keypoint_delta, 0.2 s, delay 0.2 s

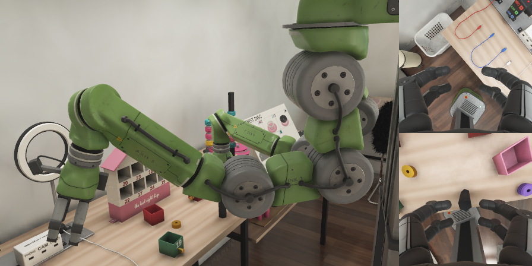R 59 564 1144, 0 100 0, 73 0 68, 45, tips 18 -30 130, 18 31 131, -18 31 131, -18 -31 130. L -272 366 584, -34 94 -6, -18 0 98, 52, tips 18 34 133, 18 -33 133, -18 -34 133, -18 34 133. Base. Camera 674, -1 29 96, 100 4 0

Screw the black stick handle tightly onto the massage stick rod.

R499527500519499504485499495t500507500i500492500m500492500r500508500 L500500500499500504501500495t500500500i500500500m500500500r500501500 B500500500
